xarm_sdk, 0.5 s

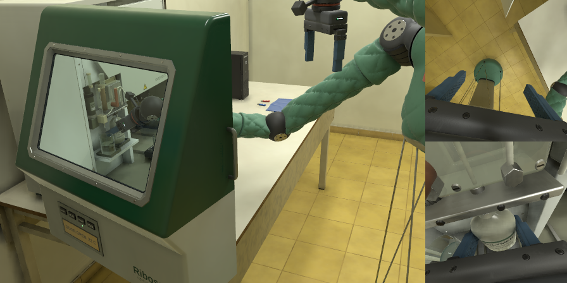R 996 -681 281, 61 -61 -51, -71 -71 0, 61. L 543 -20 626, 0 0 -100, 0 -100 0, 110. Camera 1130 858 879, -29 -87 -41, -94 34 -4
right.set_servo_cartesian([996.5, -681.5, 280.7, -179.8, -59.5, -45.3])
right.set_gripper_position(472)
left.set_servo_cartesian([542.9, -19.8, 626.3, -179.9, 0.1, 0.1])
left.set_gripper_position(850)

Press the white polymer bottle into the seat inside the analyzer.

right.set_servo_cartesian([996.7, -681.8, 267.9, -179.7, -59.5, -45.3])
right.set_gripper_position(396)
left.set_servo_cartesian([542.9, -19.7, 626.2, -179.9, 0.1, 0.0])
